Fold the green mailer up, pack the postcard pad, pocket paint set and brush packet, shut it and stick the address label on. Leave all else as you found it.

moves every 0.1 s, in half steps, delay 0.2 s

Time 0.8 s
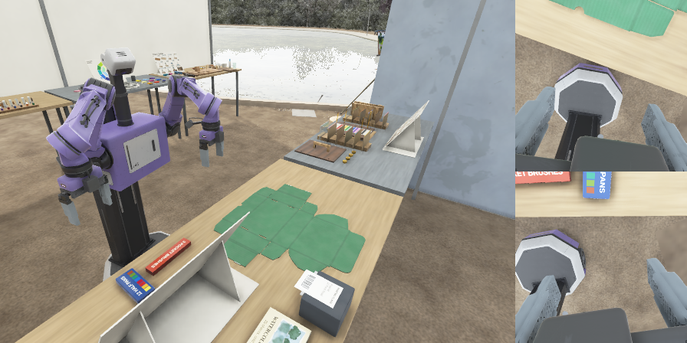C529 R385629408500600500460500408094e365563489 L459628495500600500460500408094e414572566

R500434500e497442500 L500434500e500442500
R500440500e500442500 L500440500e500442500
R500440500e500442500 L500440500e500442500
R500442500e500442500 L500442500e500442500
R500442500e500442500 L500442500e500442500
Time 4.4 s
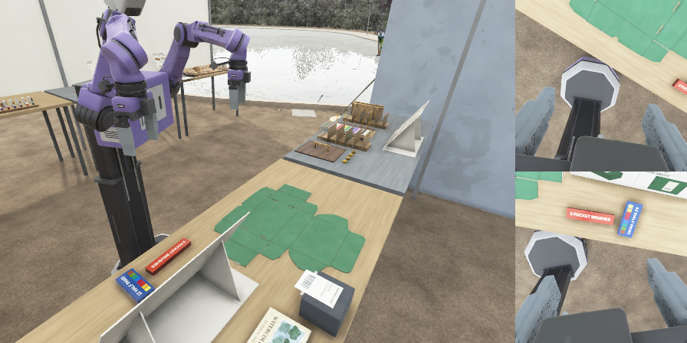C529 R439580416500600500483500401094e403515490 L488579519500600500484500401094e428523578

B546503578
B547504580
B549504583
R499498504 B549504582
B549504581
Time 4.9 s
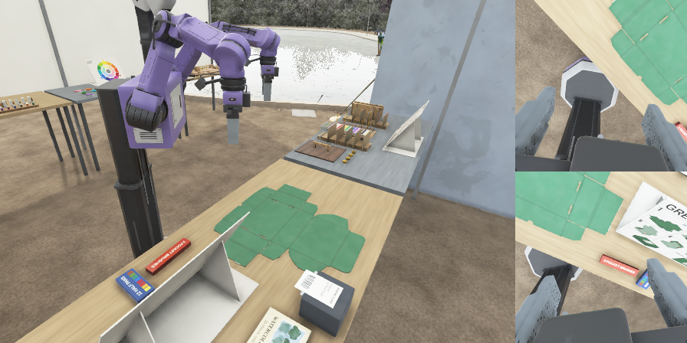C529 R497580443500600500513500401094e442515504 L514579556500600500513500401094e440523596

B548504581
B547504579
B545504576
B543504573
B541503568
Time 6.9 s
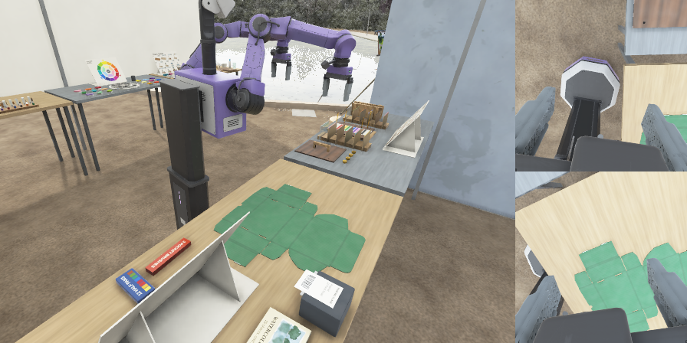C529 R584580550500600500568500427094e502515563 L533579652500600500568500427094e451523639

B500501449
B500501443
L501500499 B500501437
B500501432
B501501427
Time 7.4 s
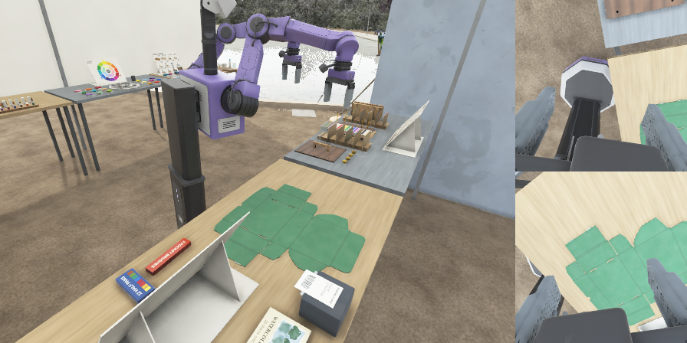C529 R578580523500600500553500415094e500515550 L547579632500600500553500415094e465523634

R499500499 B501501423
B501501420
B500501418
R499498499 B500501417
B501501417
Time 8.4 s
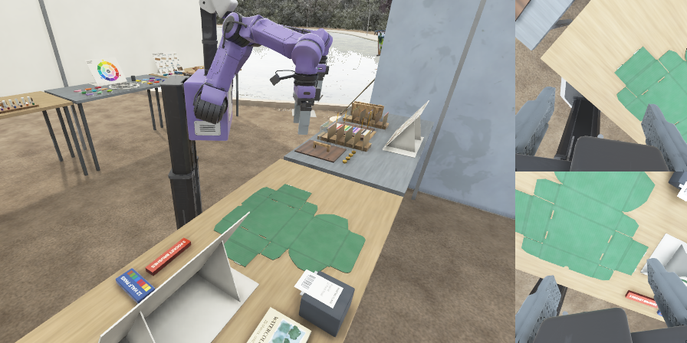C529 R528580451500600500497500400094e478515517 L564579559500600500497500400094e498524607

B501502428
B501502434
B502502440
L500500503 B501502445
R503500503 B501502451
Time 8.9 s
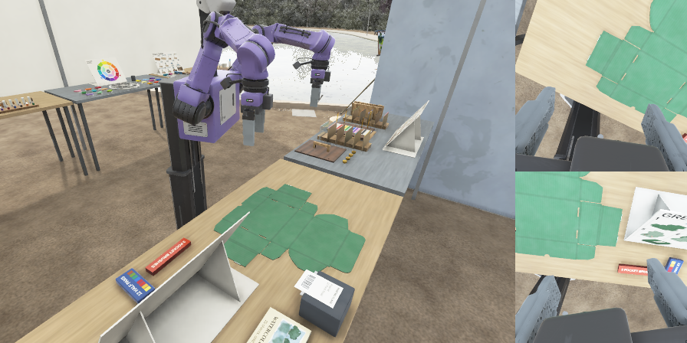C529 R493580431500600500470500405094e463515509 L557579525500600500470500405094e505524590

L500500503 B502502459
B502502467
R504498501 B501502473
L503500503 B501502481
R501498501 B501502490
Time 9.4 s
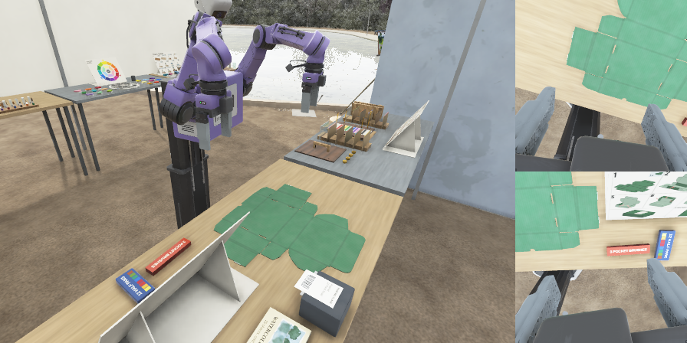C529 R471580424500600500455500411094e454515505 L549579507500600500455500411094e508523580

R503500503 L502500504
hold
hold
hold
hold
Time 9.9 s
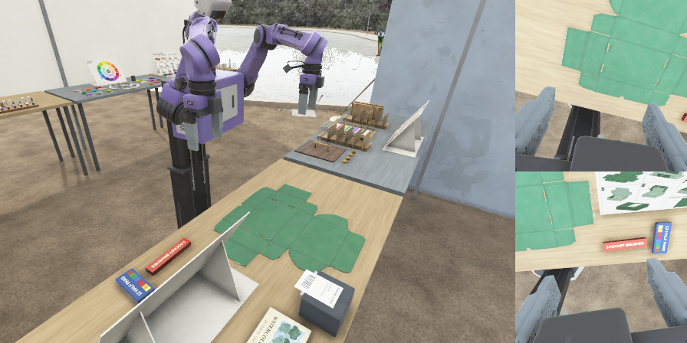C529 R468580423500600500453500412094e454515505 L547579504500600500453500412094e508523579

R499500499
hold
hold
hold
L501502501 B500500500
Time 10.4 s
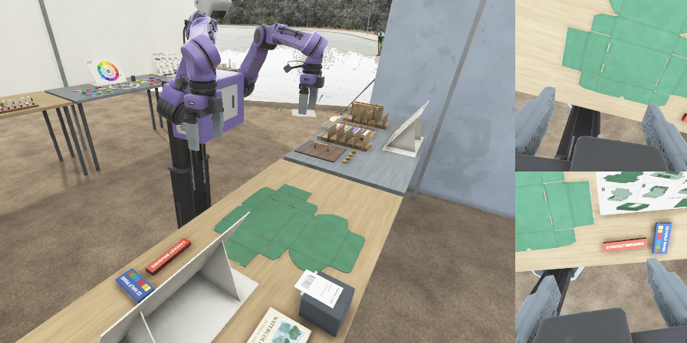C529 R468580423500600500453500412094e454515505 L548579504500600500453500412094e508523579

L502516507504500501500
L506540517510498504500e524510503
L510576534517496508500e546520507
L512612549523496511500e568532512
L511646565530498512500e586546517
L501672578533502512500e601562520
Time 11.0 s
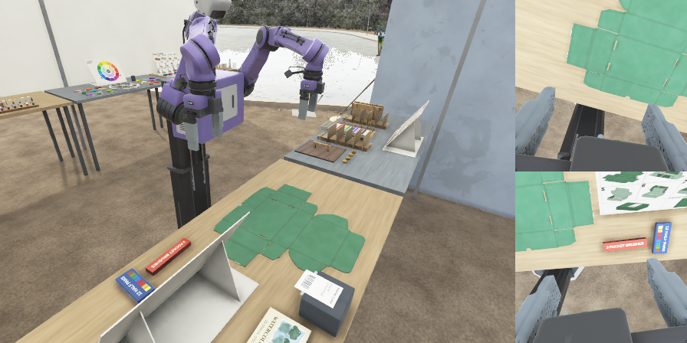C529 R468580423500600500453500412094e454515505 L549589509497600508454505411094e514526579

L489690588533506512500e611580527
L474698593531512510500e617600535
L459698593524516506500e616616545
L446690587516518504500e611634554
L439676577503518500500e600644566
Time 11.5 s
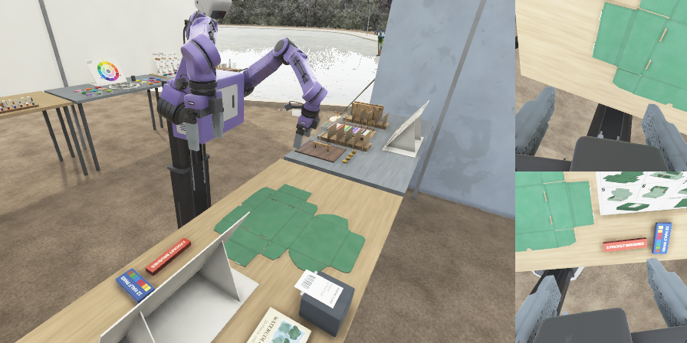C529 R468580423500600500453500412094e454515505 L546626525490595530450521416094e535542585

L433656563491516497500e585650576
L431634548480512495500e567650584
L433610536471508493500e548644589
L440588523466502493500e533632588
L448566515464496491500e517618587
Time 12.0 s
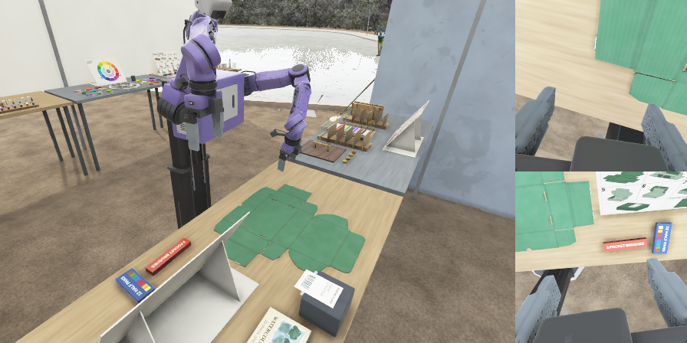C529 R468580423500600500453500412094e454515505 L534657538494596526441518421094e552570599

L458548507466492493500e506602576
L468532505469492493500e498582567
L477520504476492494500e495562553
L485512502483494495500
hold
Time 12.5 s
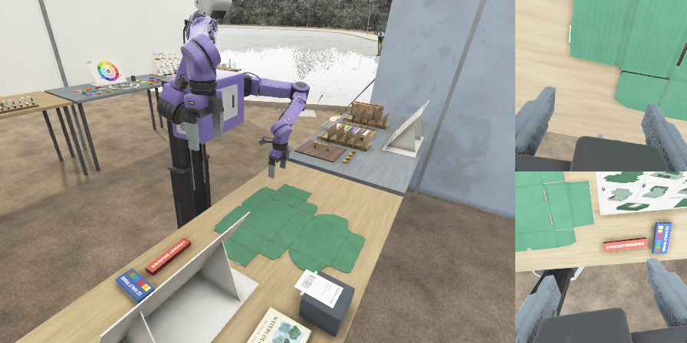C529 R468580423500600500453500412094e454515505 L525667540499600505445503417094e553590614

hold
hold
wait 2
R500504503501500501500
R500516506504500504500
R499538510510500510500e506504481
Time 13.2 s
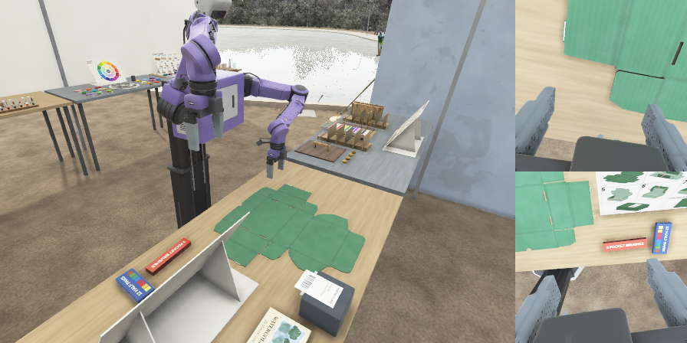C529 R468580423500600500453500412094e454515505 L524667540500600500446500416094e553592616

R498564517518498519500e510506469
R497592527525498526500e515510454
R491616539532496536500e522516441
R486636553538494544500e526524426
R478652567543490551500e528532414
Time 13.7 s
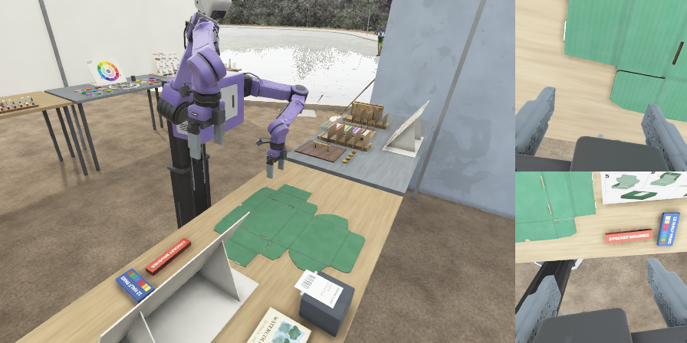C529 R468590426490599510453504412094e456516499 L524667540500600500446500416094e553592616

R470660585544486555500e530542403
R461662598546480559500e530554397
R454658611546474559500e529566390
R448650621546468556500e523578385
R447640628544462549500e516590381
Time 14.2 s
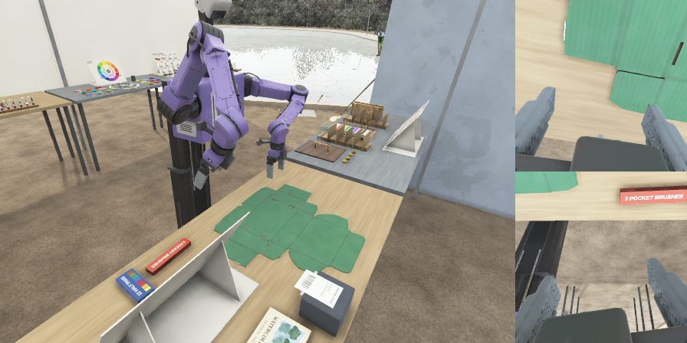C529 R462621441454581535457514411094e462525480 L524667540500600500446500416094e553592616

R449628631540458540500e506600382
R455618633536456528500e496610384
R468606631530456514500e483618389
R482596628525460499500e467622395
R499586619519468485500e451626403
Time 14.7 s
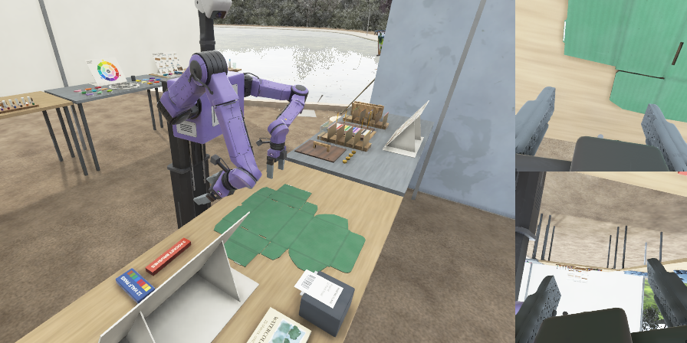C529 R452648466422551537476530408094e464545457 L524667540500600500446500416094e553592616

R518576607512478473500e439626413
R537566595506490462500e421622421
R556556574498502452500e411614434
R571546553490516447500e400606446
R583536525481528444500e391592456 Le500500500
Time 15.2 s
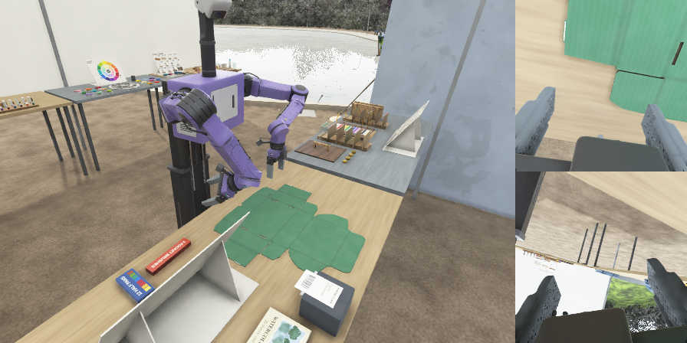C529 R454664488422556527498541409094e454570440 L524667540500600500446500416094e553592616

R589526498475538444500e386582467 Le500502500
R591518470470546444500e385566477
R587508442466552449500e385552486
R579500421463554452500e389536493
R567492404460554458500e395524498
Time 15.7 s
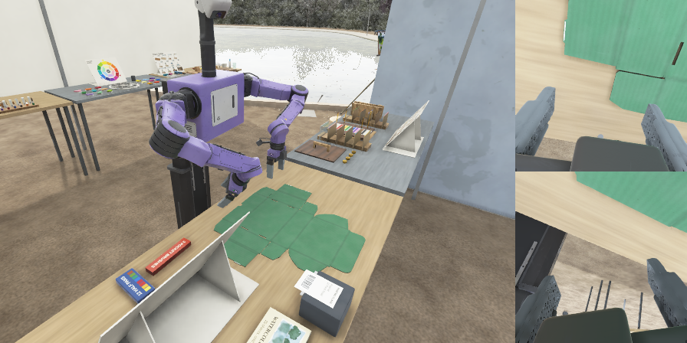C529 R470671491453584529492529404094e433586433 L524667540500600500446500416094e553592616

R554488395460552463500e402516502
R541482391462550467500e414510507
R530478394465544473500e425498507
R521476402468538476500e437494509
R514478417474530481500e451496509
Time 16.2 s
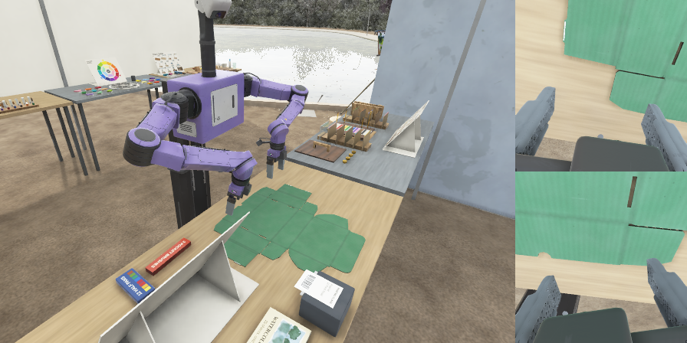C529 R482669472487598516463510408094e414589433 L524667540500600500446500416094e553592616

R508482436478522485500
R504488455484516491500
R502492474
hold
hold
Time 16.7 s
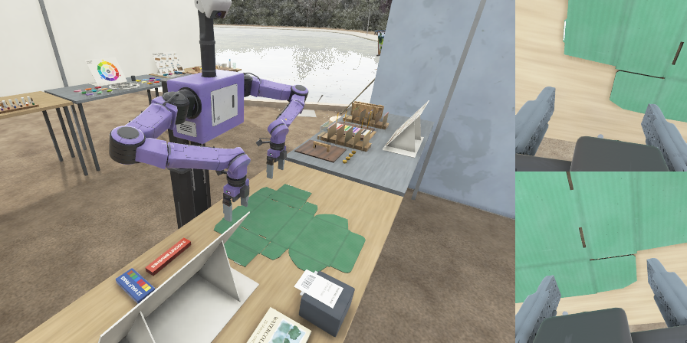C529 R484665458499600501447501415094e407588434 L524667540500600501446501416094e553592616

hold
R532512522500500500496 L500500500499500501460
R565526542 L500500500499500501460
R593536559 L500500500500500500460
R604540567 L503500500500500500460
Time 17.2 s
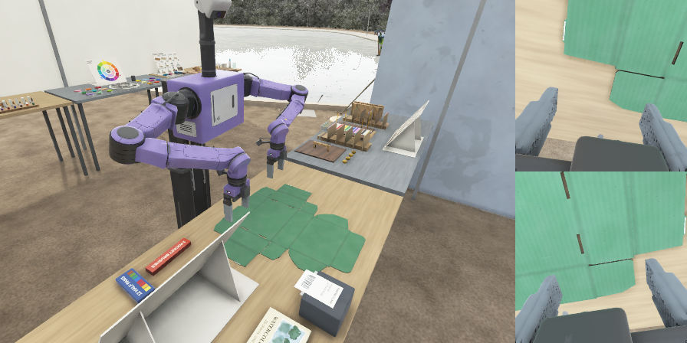C529 R488666459500600500446500416090e411590434 L524667540500600500446500416058e553592616

R603544569e625548510 L501500501500500500460
R596552565e614550519 L500500500500500500480
R571570550
R546582532
R523574516
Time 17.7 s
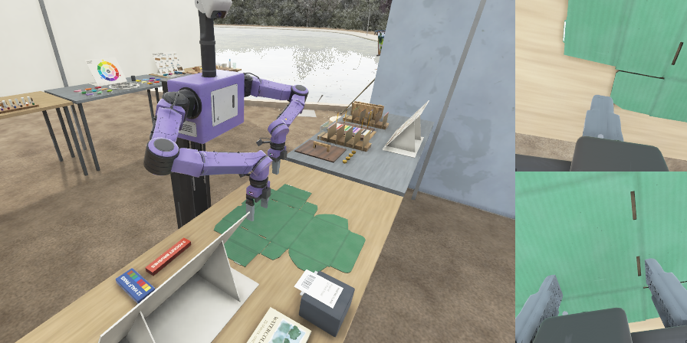C529 R507676472499600500446499416090e435599435 L524667540500600500446500416000e553592616

R509558508
R503540503
R499532501
hold
hold
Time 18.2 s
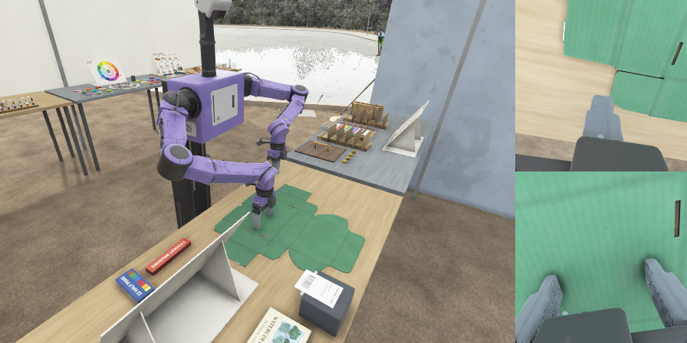C529 R510687474500600500446500416090e440603438 L524667540500600500446500416000e553592616

hold
hold
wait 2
L504500498
hold
hold
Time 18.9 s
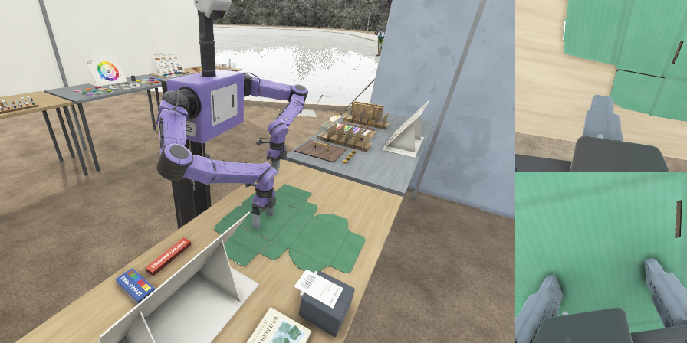C529 R510687474500600500446500416090e440603438 L524667540500600500446500416000e553592616

hold
R508516512e507516507 L510500510
R517516526 L519500523
R530516544 L530502541
R537518560 L539502555e492498567
R543516568 L543502562
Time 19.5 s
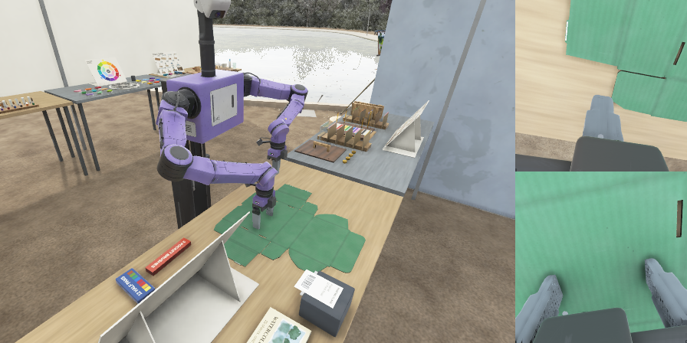C529 R511687475500600500446500416091e442605439 L526667542500600500446500416000e553592620

R544516571 L546502565
R506502497 L494500483
hold
hold
R501502496
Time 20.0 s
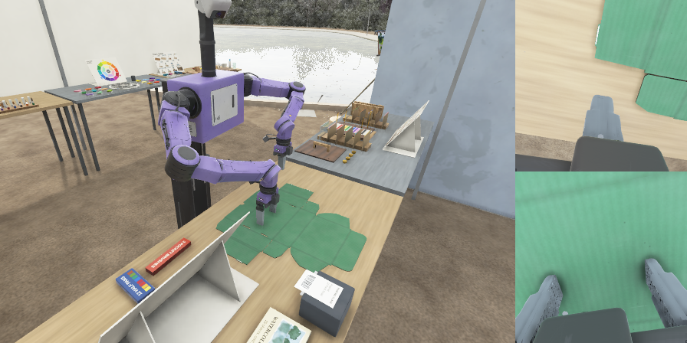C529 R514687480500600500446500416090e445605440 L531667550500600499446499416000e552591626

hold
L499500501
R498494493500500500460
R496476475500500500460
R495462446500500500460
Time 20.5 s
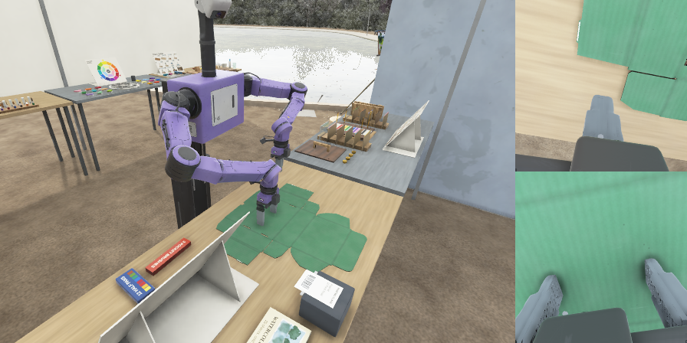C529 R514687479500600500446500416089e445605440 L529667546500600500446500416000e553591623

R493466414500500500460e460476482
R490478387500500500464e451478482 Le499508501
R491490369e451482485
R489494362e457484487
R489494359e463486490
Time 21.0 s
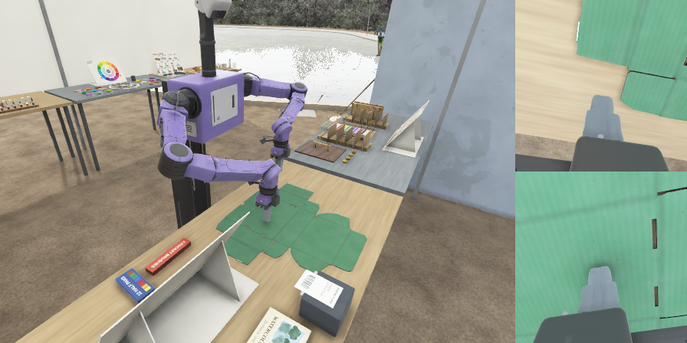C529 R513682465500600500446500416000e437601436 L529667546500600500446500416000e553591623

R488494360e469490493 L508504512
R488494360 L524510539
R490504370 L542516566
R493526390 L554520586e475500600
R499542419 L560522597e467500606
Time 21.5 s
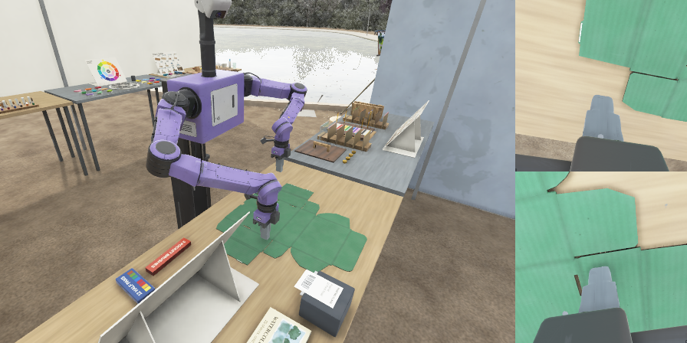C529 R511681438500600500446500416000e432598435 L531668549500600500446500416000e552591629

R503544456 L562522598500502500500e461498606
R504534484 L555520587
R507520504 L537514560
R509508511499502499500
R513504518
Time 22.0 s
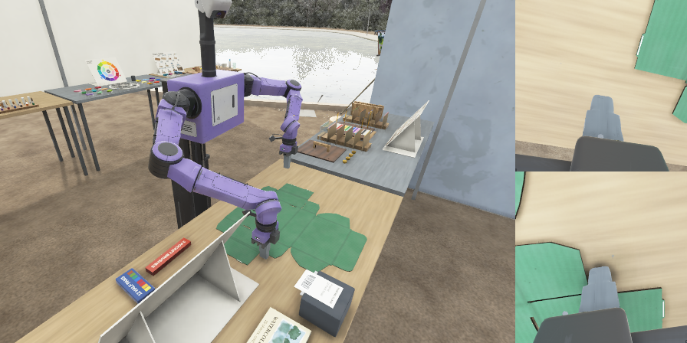C529 R511687425500600500446500416000e434601436 L542672566500600500446500416000e545591647

R518504525
R524504533
R530504539
R534504545
R539504550e533514512
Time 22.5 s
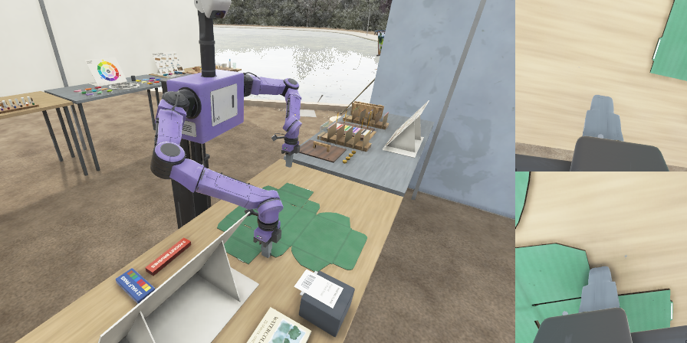C529 R514688429500600500446500416000e437601436 L543673569500600500445500416000e544591648

R542504555e534514513
R545504558e540518516
R547504561
R548504563
R547504561
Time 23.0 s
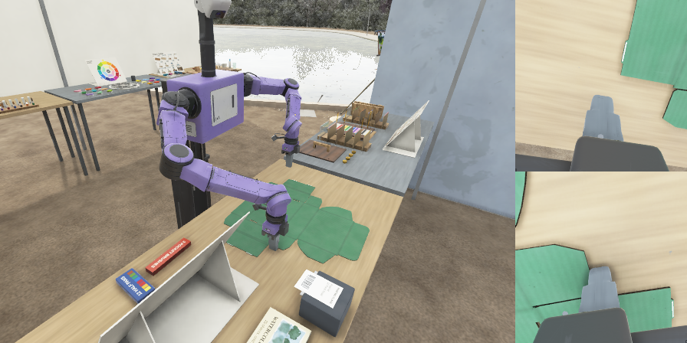C529 R521688439500600500446500416000e444603439 L543673569500600500446500416000e544591648

R545504558
R540504554
R536504544
R524504530
hold
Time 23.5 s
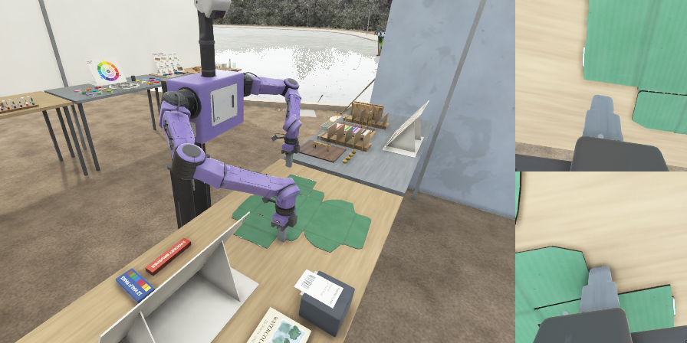C529 R529688450500600499446499416000e452604442 L543673569500600500446500416000e544591648

hold
hold
R501496501 L494502454500498500540
R499486501e490500496 L487506408500494500540e538518412
R478468509500500500500e471490484 L480506369500494500540e545522372
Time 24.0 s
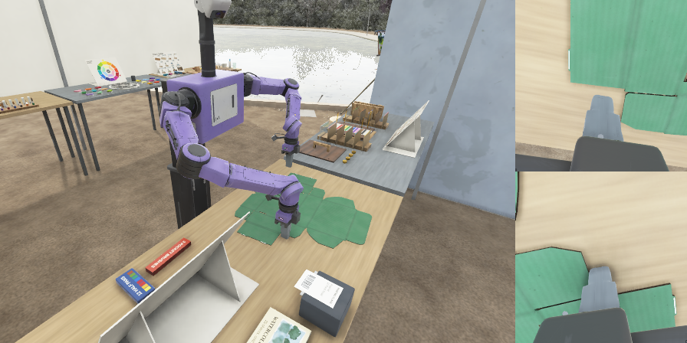C529 R531688452500600499446499416000e453604443 L543673569500600500446500416003e545591647

R451454517e451480473 L476506352500492500540e539522356
R419460534e429476467 L473504347499492499531e529520349
R397472546e417478466 L473506347499492499500e513518345
R383488555e410482471 L473508350497492500500e500520350
R378496558501498501500e409484478 L476516355497492500500e488522358
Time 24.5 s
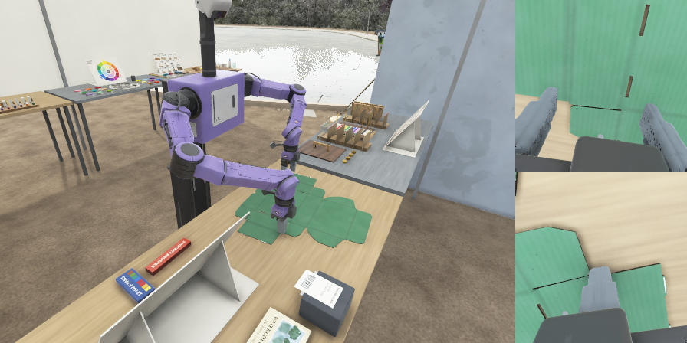C529 R523682456501600500446500416000e443601438 L540674543500600501450500414090e552595619

R376498560e410484482 L480542383e479534385
R375500561e413484488 L486568418e474544416
R375500561501498501500e415484492 L491572456499498499500e477544451
R379502559e421486497 L495558482
R400520549500498503500 L500542494
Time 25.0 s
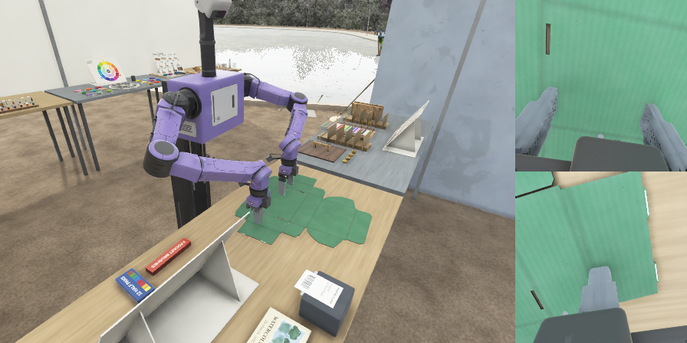C529 R500681467501600500447500415000e426598434 L536681520500600500453500412090e549601598

R425538537 L500532500
R455546521 L500522500
R478544512 L501518501
R493530504
hold
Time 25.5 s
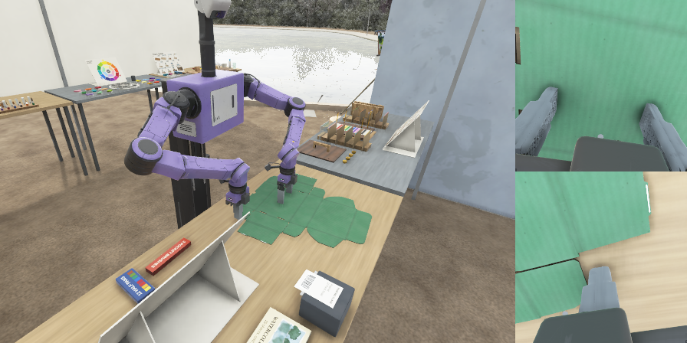C529 R483686475500600499448500415000e418598434 L535687518500600500454500411090e548604596

hold
hold
R507508507
R512506514500498500500
R513506518
R515504519503498500500
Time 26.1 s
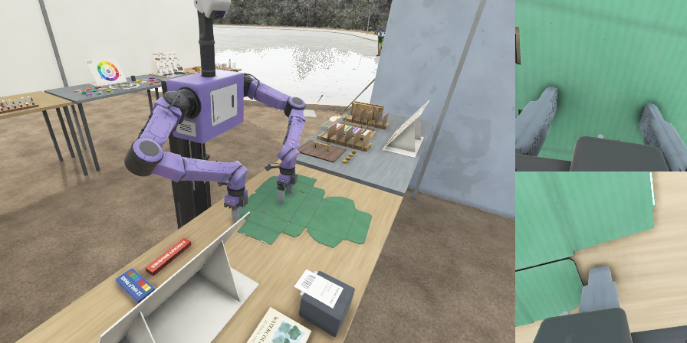C529 R483688475500600499448499415000e419599435 L535687518500600500454500411090e548604596

R512500514507500501500
R510496507510500504500
R506488503519500512500
R507480504528498520500
R509474508536496523500
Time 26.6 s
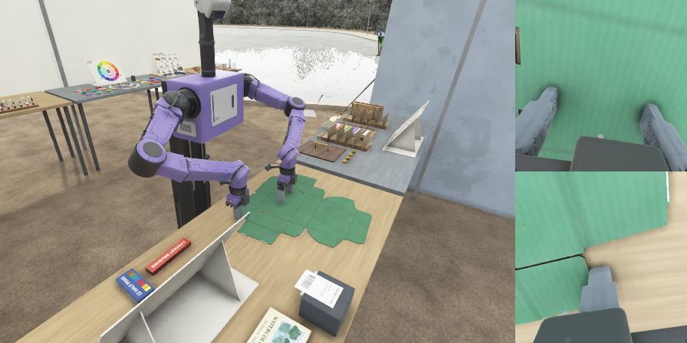C529 R484687478498600502449501414000e421599434 L535687518500600500454500411090e548604596

R512472511540492521500e511498500
R512472514544488514500
R516470518546486507500
R521470525546488494500
R527468536540492483500
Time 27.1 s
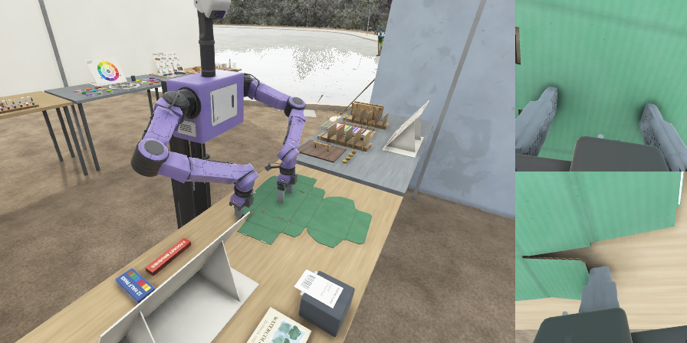C529 R484683479483595525452514413000e423598434 L535687518500600500454500411090e548604596

R534468551530500471500
R543472568514508464500
R544484573495512465500
R539494572479516470500e509512503
R536506567469514477500e536524506
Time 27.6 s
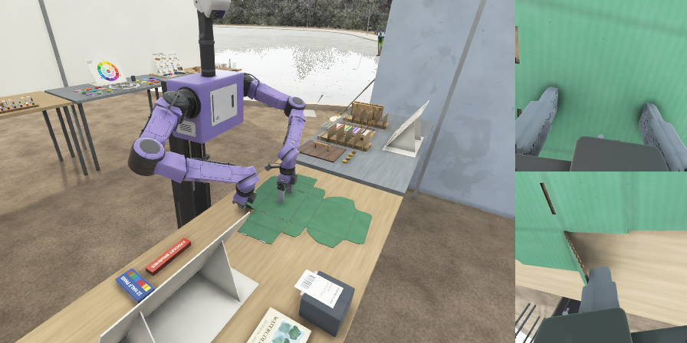C529 R490677488495590543458538417000e420597434 L535687518500600500454500411088e548604596

R533516561461510486500e561536511
R530526553457506496500
R526534543455504507500
R522544532455504513500
R519548526461502516500
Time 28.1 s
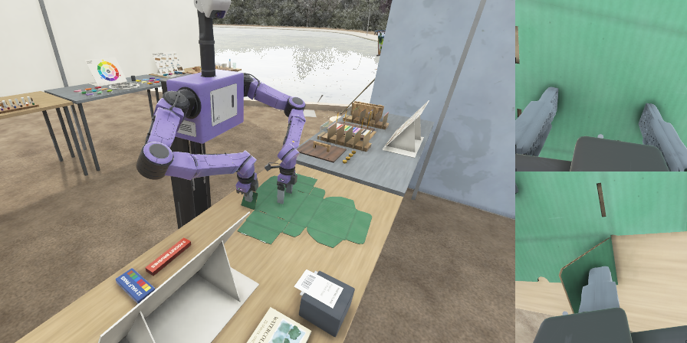C529 R495679500508597522456523413000e432604436 L535687518500600500454500411088e548604596

R513538515471500511500
R509522508
R504510501
R503508500499500501500
hold
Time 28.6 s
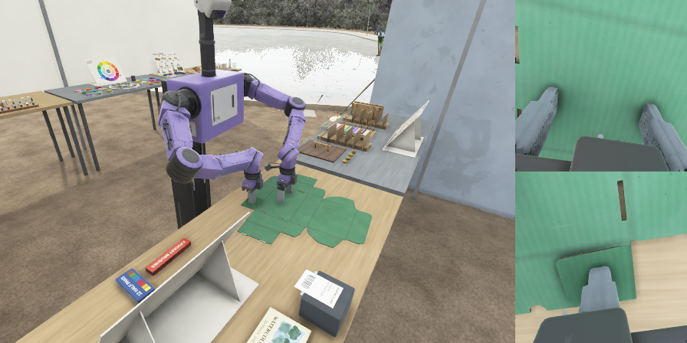C529 R498686504501600500454500411000e447608442 L535687518500600500454500411088e548604596

hold
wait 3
R491468481e475484485
R480434457501502501500e454460471
R476426420e422448460
R482444393e410448462
